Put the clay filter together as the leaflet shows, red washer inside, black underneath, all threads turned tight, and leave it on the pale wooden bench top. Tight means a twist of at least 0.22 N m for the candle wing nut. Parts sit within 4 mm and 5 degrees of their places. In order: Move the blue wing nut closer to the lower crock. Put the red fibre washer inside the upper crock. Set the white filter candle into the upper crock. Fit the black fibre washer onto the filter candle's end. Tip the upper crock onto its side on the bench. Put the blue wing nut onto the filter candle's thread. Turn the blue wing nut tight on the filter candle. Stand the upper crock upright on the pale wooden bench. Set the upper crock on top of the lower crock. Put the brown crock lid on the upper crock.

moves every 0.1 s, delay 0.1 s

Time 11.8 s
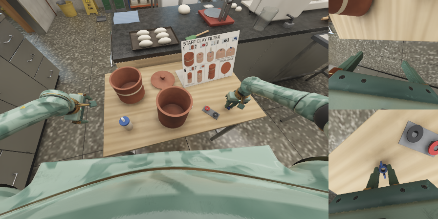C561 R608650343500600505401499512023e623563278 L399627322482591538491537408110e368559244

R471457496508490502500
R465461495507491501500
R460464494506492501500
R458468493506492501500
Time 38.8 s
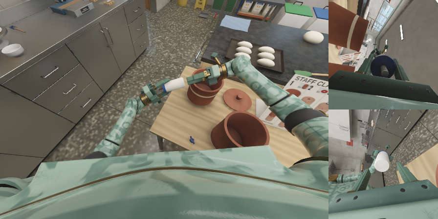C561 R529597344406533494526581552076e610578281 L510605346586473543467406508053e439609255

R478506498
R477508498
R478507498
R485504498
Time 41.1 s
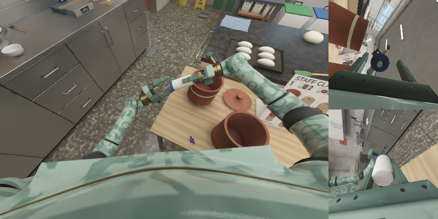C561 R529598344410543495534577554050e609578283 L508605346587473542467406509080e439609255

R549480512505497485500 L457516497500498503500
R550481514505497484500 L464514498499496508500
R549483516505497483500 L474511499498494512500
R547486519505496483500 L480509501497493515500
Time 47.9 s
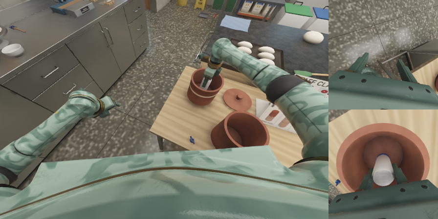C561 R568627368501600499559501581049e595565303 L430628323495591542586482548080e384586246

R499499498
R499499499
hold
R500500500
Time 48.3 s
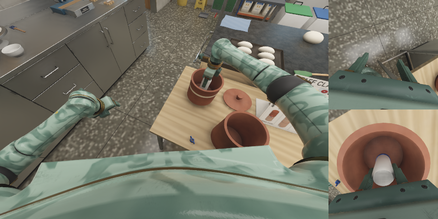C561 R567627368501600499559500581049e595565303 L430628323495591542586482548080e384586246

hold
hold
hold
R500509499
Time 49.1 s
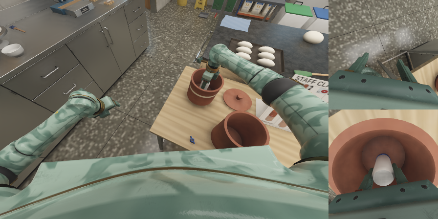C561 R567634368501600499559500581049e593568303 L430628323495591542586482548080e384586246

R500500499
hold
hold
hold
R500477500
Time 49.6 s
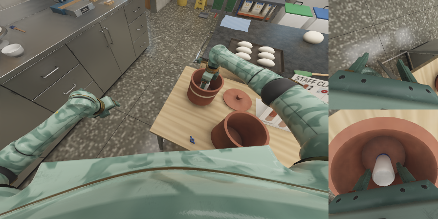C561 R567634368501600499559500581071e592568303 L430628323495591542586482548080e384586246

R501455500500500500495
R501447500501499499500
R502447500501496498496
R505448500503493497500
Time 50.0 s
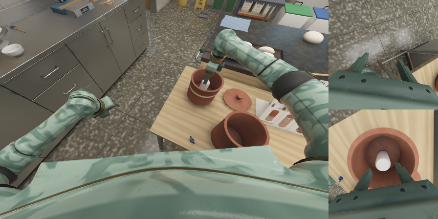C561 R567616368502600500558499582062e597562303 L430628323495591542586482548080e384586247

R509448499504490495495
R517452496505487493500
R524458494505485492495
R531470490504485491500
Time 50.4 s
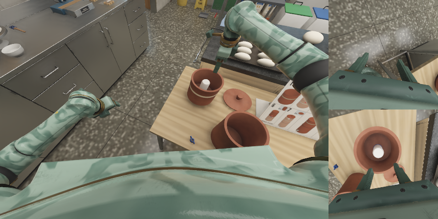C561 R573595367510599508543488590052e604552303 L430628323496591542586482548080e384586246

R533481488503486492500
R522490492502491495500
hold
hold
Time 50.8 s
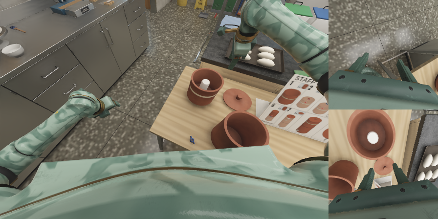C561 R583587363517597515526481595052e613548297 L430628323495591542586482548080e384586247

hold
hold
B500505493
B500514480
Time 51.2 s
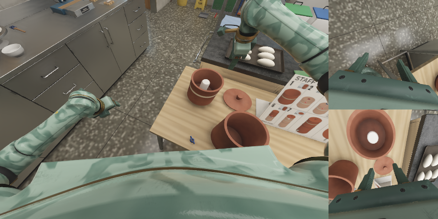C561 R583587363517597515526481595052e613548297 L430628323495591542586482548080e384586246

B499523465
B499530453
R499498499 B500537443
B501542435
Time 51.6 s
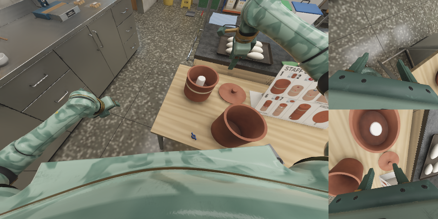C561 R583587363518597515526481595052e613548300 L430628323495591542586482548080e386586244

B501545430
B500546429
B500545431
B500542436
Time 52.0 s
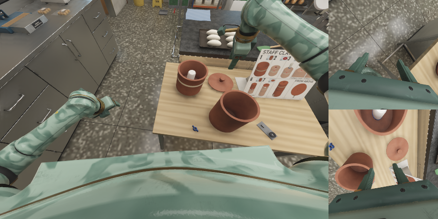C561 R584587363518597515526481595052e614548300 L430628323496591542586482548080e387586244

B500537443
B500530454
B500522467
B500512482
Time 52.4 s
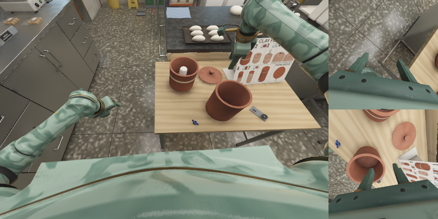C561 R584587363518597515526481595052e614548298 L430628323496591542586482548080e386586245

hold
hold
hold
hold
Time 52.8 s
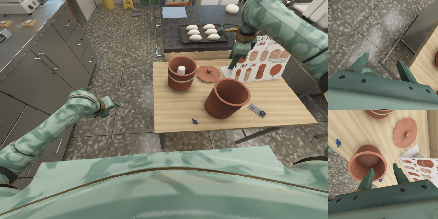C561 R583587363517597514526481595052e613548297 L430628323495591542586482548080e384586246

hold
hold
hold
R523507504503494495500
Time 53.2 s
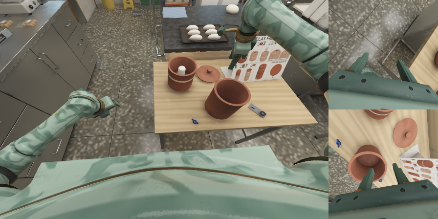C561 R583587363518597514526481595052e613548297 L430628323495591542586482548080e384586246

R544514508505488491500
R552520505505487490500
R551523500505487490500
R549526495503488490500
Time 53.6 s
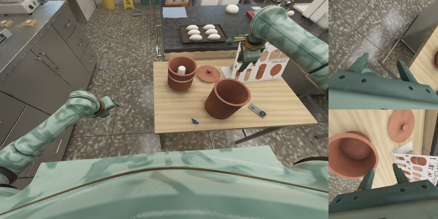C561 R604596365527593525505472596052e620553287 L430628323496591542586482548080e384586246

R547528491501489491500
R544530487499489492500
R542531484498490493500
R540533480497491495500
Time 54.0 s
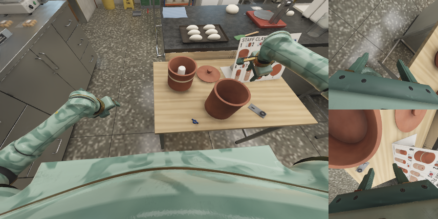C561 R624609360534589529486474596052e627554276 L430628323496591542586482548080e384586246

R537534478496491496500
R535534476495492496500
R534535474494493497500
R532535474493494498500
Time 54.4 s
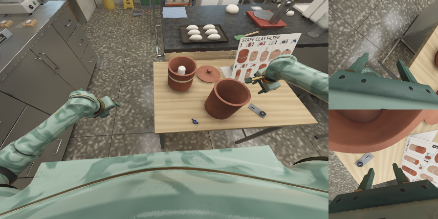C561 R639624350536590527473483595052e632554268 L430628323496591542586482548080e384586246

R531535472493494498500
R529535471493494498500
R529535470493494499500
R527536469493495499500
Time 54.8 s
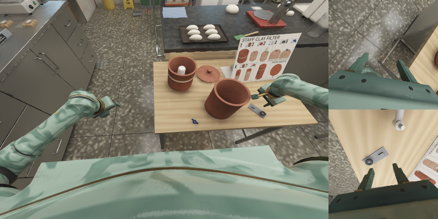C561 R651638339536591521465493593052e633555264 L430628323496591542586482548080e384586247

R525533470494496499500
R514520482496497500500
R504506494
hold
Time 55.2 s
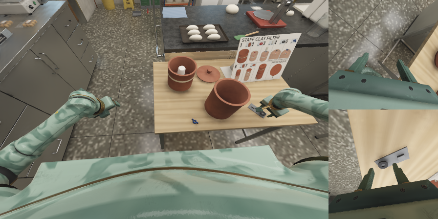C561 R660649329535592516460500592052e632558262 L430628323495591542586482548080e384586247

hold
R500499500
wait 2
R505505502500500499500
R509511503
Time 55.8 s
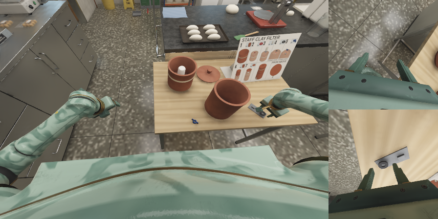C561 R660649329536592516460500592052e632558262 L430628323495591542586482548080e384586247

R509515503
R507516503
R504512502
R502505501
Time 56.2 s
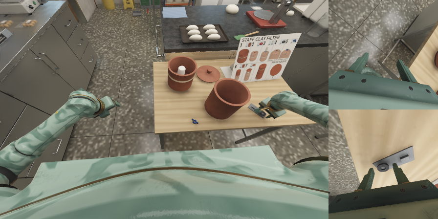C561 R664656331536592516460500592052e629563265 L430628323495591542586482548080e384586246

R501501500
hold
hold
R500500500500500500460
R500500500500500500460
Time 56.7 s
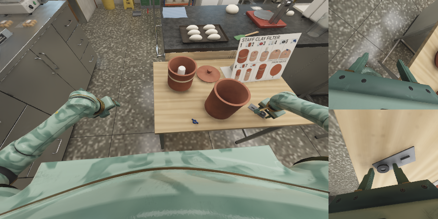C561 R664657331536592516460500592044e628565266 L430628323495591542586482548080e384586247

R500499500500500500460
R500499500500500500490
R500499500500500500490
R500500499500500500490
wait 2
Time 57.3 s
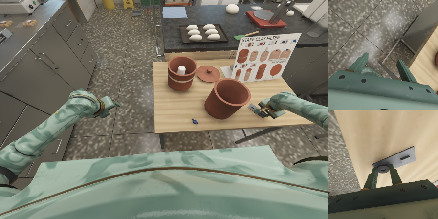C561 R664657331536592516460500592032e628565266 L430628323495591542586482548080e384586247

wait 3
R496478504503503502500 L495479505502503501491
R490456508506506503500 L491458512504507503483
R482451512506506504500 L496452518503510504500
R474455516507506505500 L505457522501512505491
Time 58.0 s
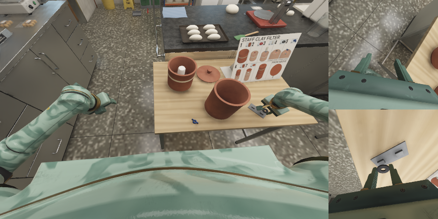C561 R662648333535592518464495593032e632558263 L428619326496589545589483543063e382582249

R470458516507506505500 L519471527496512505500
R469458514506506505500 L530485530491511504492
R468457511505506505500 L537496528487510504500
R467456508505506505500 L537504523487509503500
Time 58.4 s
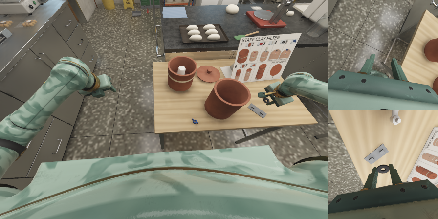C561 R648626340530592526474482595032e636547259 L437606339497593538596492526046e392579274

R468456504505505505500 L523504513492505501500
R468455501505505505500 L507501503
R468454496505506504500 L500500499500500500500
R469454493505506505500
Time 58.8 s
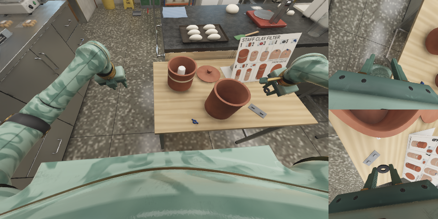C561 R635610341527592530482474595032e637542257 L446607344497596528598497520046e398578280

R472454490505505506500
R476458488505505505500
R485474492503503503500
R494491497
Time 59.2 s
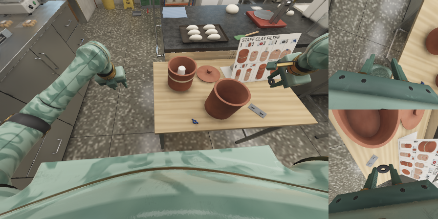C561 R622589337523590536493465593032e639534251 L446607344497596528598497520046e399578281

hold
hold
hold
hold
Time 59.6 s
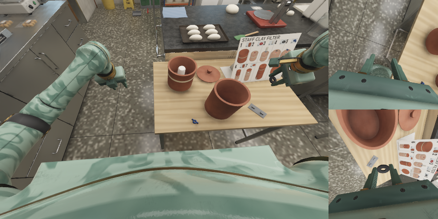C561 R622588336522591536493465593032e639534251 L446607344497596528598497520046e398578280

L499499500
hold
hold
hold
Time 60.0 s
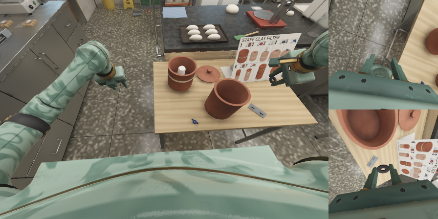C561 R622588336522591536493465593032e639534251 L445607344497596528598497520046e398578280

B500501498
B501504494
B501509488
B502513481
B503517474
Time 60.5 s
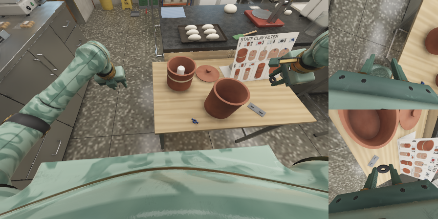C561 R622588336522591536493465593032e638534251 L445607344497596528598497520046e398578280

B503521468
B504525462
B505529456
B506533451
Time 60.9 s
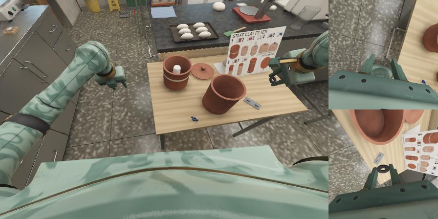C561 R622588336522591536493465593032e637534249 L445607344497596528598497520046e397578283

B507536446
B507539440
B508542435
B509545432
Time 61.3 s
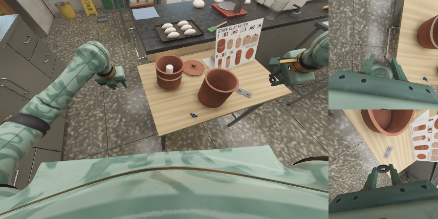C561 R622588336522591536493465593032e639534251 L445607344497596528598497520046e398578280

L499500500 B509548428
B510549425
B511550423
B511553420
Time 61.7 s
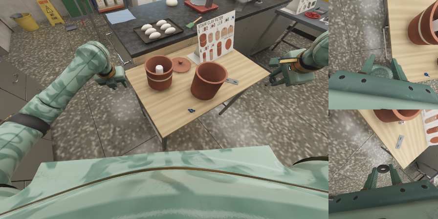C561 R622588336522591536493465593032e639534252 L445607344497596528598497520046e399578281

B511553419
B511554417
B511555417
B512554418
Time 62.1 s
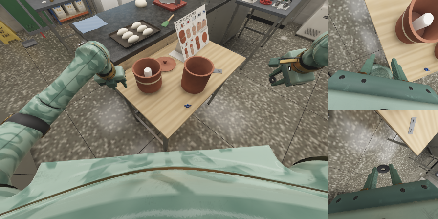C561 R622588336522591536493465593032e639534252 L445607344497596528598497520046e398578281

B512554418
L500500501 B511553419
B511552420
B510551423
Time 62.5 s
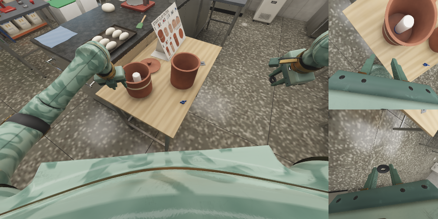C561 R622588336522591536493465593032e637534247 L445607344497596528598497520046e397578284

B510550425
B510547428
B509545432
B508542436
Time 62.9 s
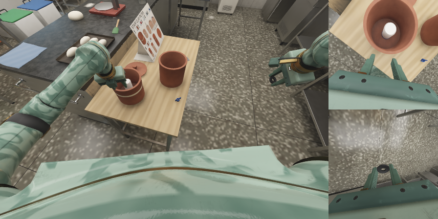C561 R622588336522591536493465593032e637534248 L445607344497596528598497520046e398578283

B507540439
B507536445
B506533451
B505530455
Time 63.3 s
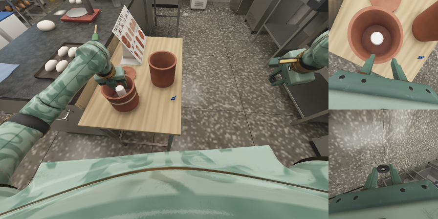C561 R622588336522591536493464593032e639534252 L445607344497596528598497520046e399578281

B504525461
B504521467
B503518474
B502513481
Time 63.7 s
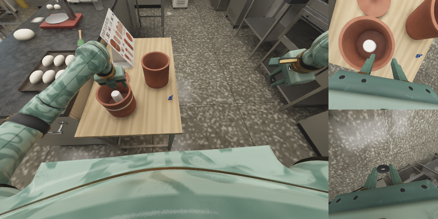C561 R622588336522591536493465593032e639534252 L445607344497596528598497520046e399578281

B501509487
B500505493
hold
hold
